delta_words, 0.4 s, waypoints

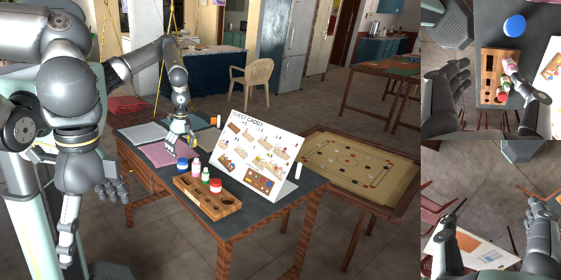R -184 346 366, 0 100 0, 17 0 99, 126, tips 0 -75 145, 23 74 147, 0 74 147, -23 74 147. L -102 586 1078, 1 100 -1, 79 0 61, 75, tips 0 47 145, 23 -45 147, 0 -46 147, -23 -46 147. Base. Camera 1565, 2 45 89, 100 -4 0

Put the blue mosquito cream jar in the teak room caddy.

R right 0 tipaway 0 L left 3 down 27 away 93 tipaway 0 open 1t500500500i500500500m500499500r500500500 B500500500
